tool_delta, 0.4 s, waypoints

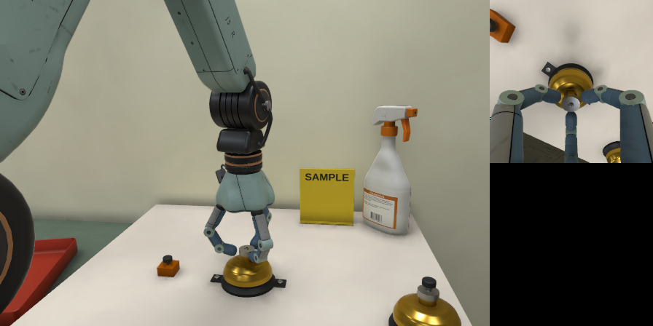R -8 310 593, 0 100 1, 100 0 -4, 34, tips 0 -25 132, 21 12 133, -21 12 132. Base. Camera 362, -1 25 97, 100 4 0

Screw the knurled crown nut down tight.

R502500500500500388501t500500499i501501500m499500500 B500500500
